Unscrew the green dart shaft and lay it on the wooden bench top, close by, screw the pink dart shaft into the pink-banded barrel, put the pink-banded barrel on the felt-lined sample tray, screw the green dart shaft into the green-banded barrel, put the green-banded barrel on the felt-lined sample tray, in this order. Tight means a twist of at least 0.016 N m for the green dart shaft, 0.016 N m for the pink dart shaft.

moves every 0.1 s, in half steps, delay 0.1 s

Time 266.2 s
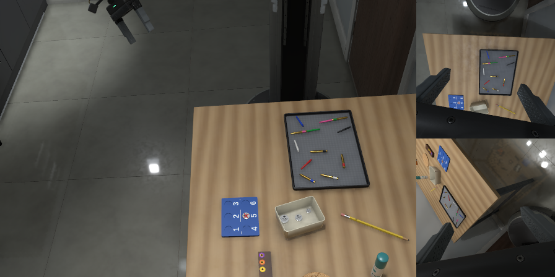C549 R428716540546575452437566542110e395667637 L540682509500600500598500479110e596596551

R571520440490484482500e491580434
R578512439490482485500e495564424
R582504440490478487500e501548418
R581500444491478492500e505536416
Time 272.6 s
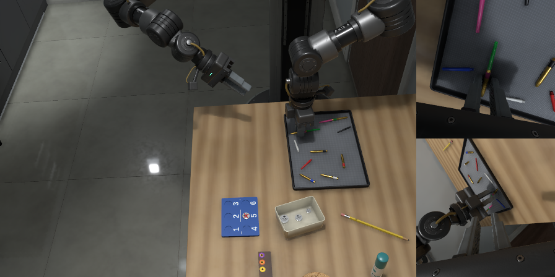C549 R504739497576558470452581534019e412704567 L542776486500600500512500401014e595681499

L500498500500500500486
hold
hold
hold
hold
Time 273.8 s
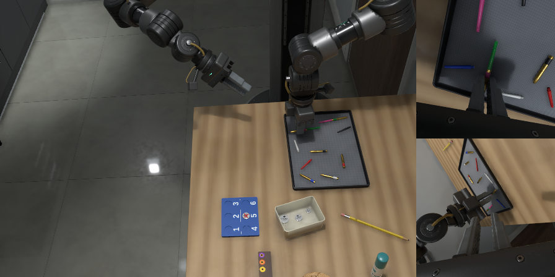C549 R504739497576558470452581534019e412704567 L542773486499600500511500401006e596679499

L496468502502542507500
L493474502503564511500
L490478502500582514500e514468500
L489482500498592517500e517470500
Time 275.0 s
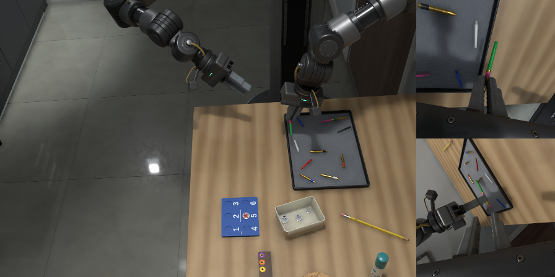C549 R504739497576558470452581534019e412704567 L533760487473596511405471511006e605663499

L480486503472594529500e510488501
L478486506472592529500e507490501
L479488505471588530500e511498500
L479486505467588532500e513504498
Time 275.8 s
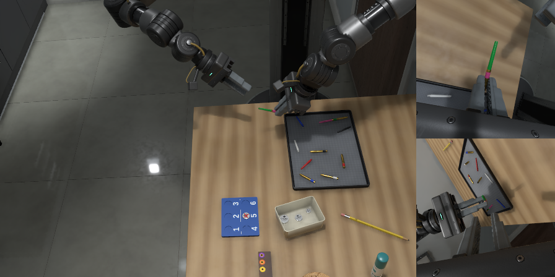C549 R504739497576558470452581534019e412704567 L524754489452586519505481598006e609662499

L476484508475548520500e501510499
L479484508485530513500
L483488506493514507500
L483488506497504503500
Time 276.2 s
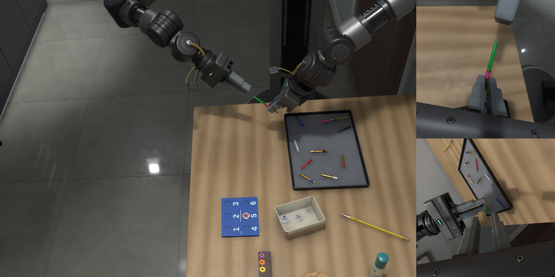C549 R504739497576558470452581534019e412704567 L520751491447582522537499593006e609663499

L489490506
L493492504
hold
L499500501
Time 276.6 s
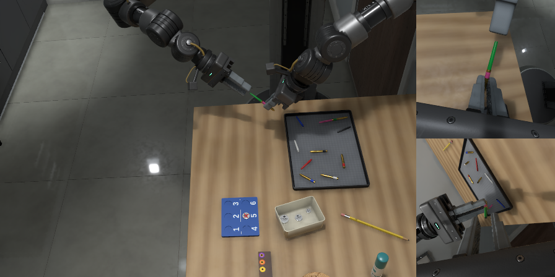C549 R504739497576558470452581534019e412704567 L517749492447582522537500593006e608662499

hold
hold
R507506498500500500493
R514510497
R520514494
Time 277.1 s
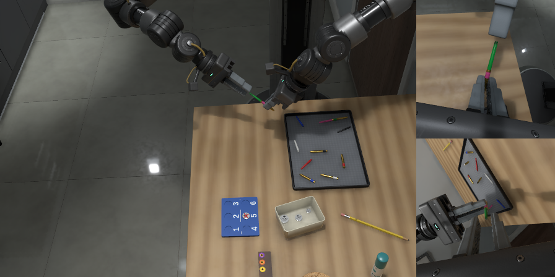C549 R505739497576558470452581534016e413704566 L517750492447582522537500593006e607662499

R521516492
R517512494
R510506496
R504502498
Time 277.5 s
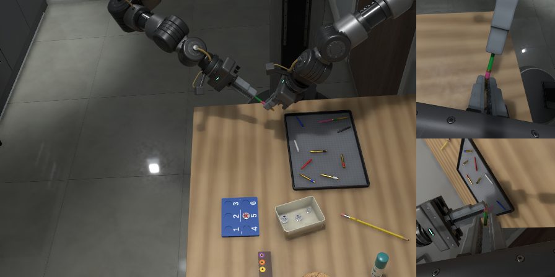C549 R508742495576558470452581534012e415706564 L517750492447582522537500593006e607662499

hold
hold
R500500500500500500488
hold
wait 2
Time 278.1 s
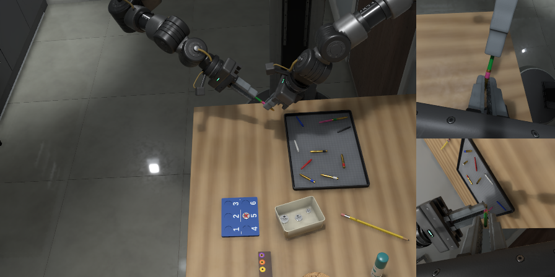C549 R508743495576558470452581534009e416707564 L517750492447582522537500593006e607662499

hold
hold
R500498500482486507500
R500498500448460520500
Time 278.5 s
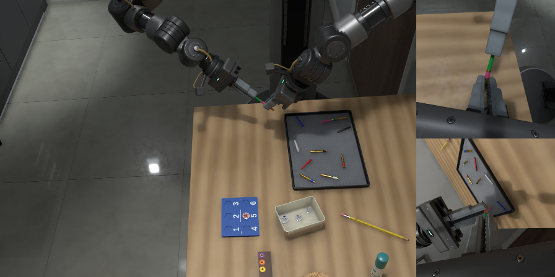C549 R508743495576558470451581533004e416707564 L517750492447582522537500593006e607662499

R500500500421442530500
R501500501413436533500e493484502
R501500501414436534500
R500498500414434534500
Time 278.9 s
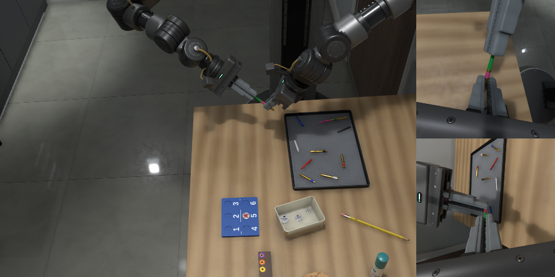C549 R508743495576557469435568465004e415704564 L517750492447582522537500593006e607662499

R500500500413434533500
R500500500412434535500
R500500500412436535500e496476496
R500500500414436534500
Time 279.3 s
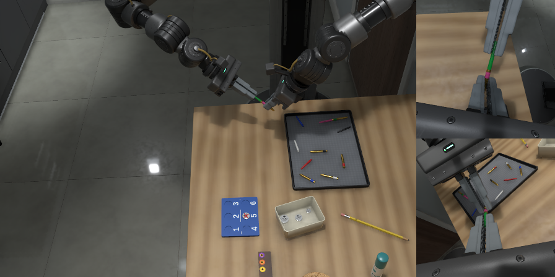C549 R508743495576557470456511411004e414701563 L517750492447582522537500593006e607662499

R500498500412434535500
R500498500412436535500
R500500500413436533500
R500500500414434534500
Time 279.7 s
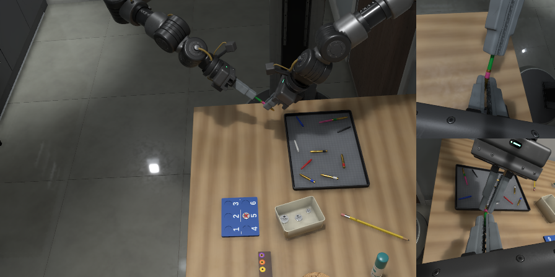C549 R508742495576557469505447415004e413697563 L517750492447582522537500593006e607662499

R500500500413434536500
R501500499412436535500e498478496
R500500500413436533500
R500498500413434533500
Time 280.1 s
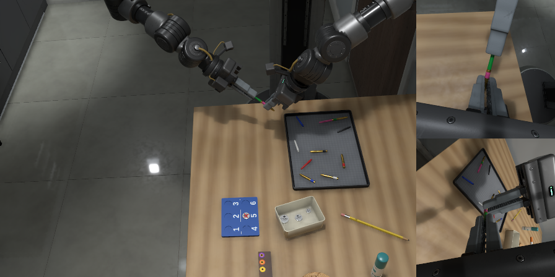C549 R508743495576557470552418475004e413694562 L517750492447582521537500593006e607662499

R500500500412434535500
R500500500412434535500
R501500501413436533500
R500498500413436533500
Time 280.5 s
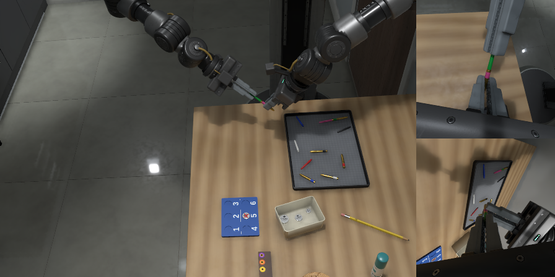C549 R508743495576558470564443552004e413690561 L517750492447582521537500593006e607662499

R500498500414436534500e500480497
R501498499412434535500
R503500500413434533500
R501500501413436533500
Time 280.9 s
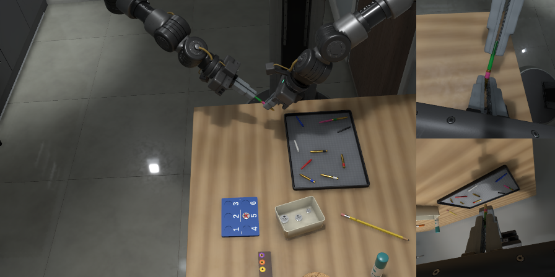C549 R508742495576557470534505594004e413687561 L517750492447582522537500593006e607662499

R500500500412434535500e503476494
R500500500414434534500
R500498500433450527510
R501500501465474514509
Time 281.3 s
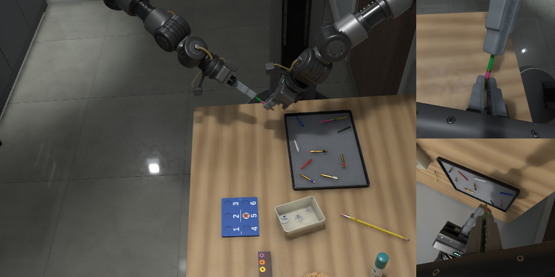C549 R508742495576558470482563575004e413683560 L517750492447582522537500593006e607662499

hold
R500500500
hold
hold
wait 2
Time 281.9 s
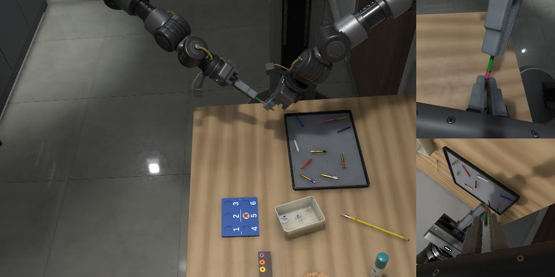C549 R508742495576557470475569568013e414682560 L517750492447582522537500593006e607662499

R500500500535528486500
R500500500570554473500
R500500500586564466500
R500500500586564466500
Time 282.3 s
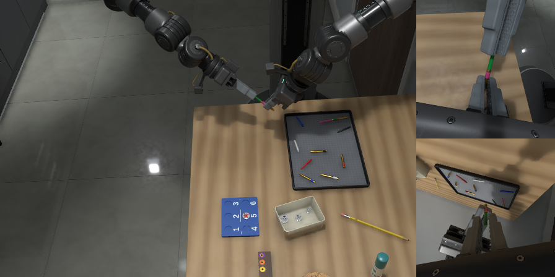C549 R508742495576558469503544590013e413684560 L517750492447582522537500593006e607662499

R500500500586564466500
R500498500588566465500e497514506
R500500500588566465500
R501500501586564466500
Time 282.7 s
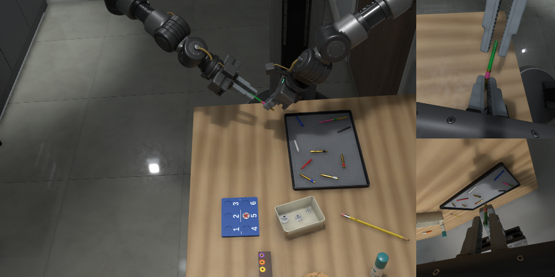C549 R508742495576557470550479584013e413688561 L517750492447582522537500593006e607662499

R501500501586566466500e499514504
R500500500587564467500
R500500500587564467500
R500498500586564466500
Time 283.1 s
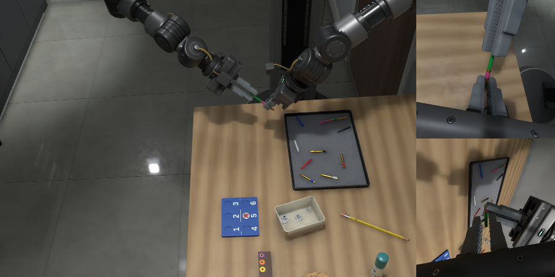C549 R508743495576557470564427524013e413691562 L517750492447582522537500593006e607662499

R500500500584564467500
R500500500587566467500e500512503
R501500501587564467500
R501500501584564467500
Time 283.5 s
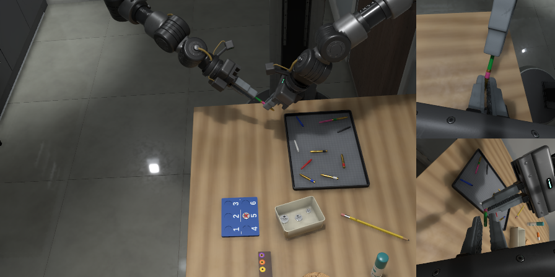C549 R508742495576557469537423448013e413695562 L517750492447582522537500593006e607662499

R500500500586564466500
R500500500587566467500e501510501
R500498500587566467500
R500500500586564466500
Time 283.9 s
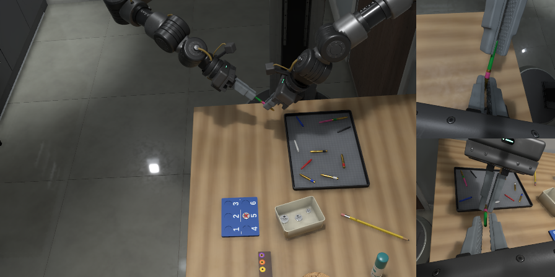C549 R508742495576558469486469406013e413698563 L517750492447582522537500593006e607662499

R501502501586564466500
R500500500586564466500
R500498500586564466500e503510500
R500500500586564466500
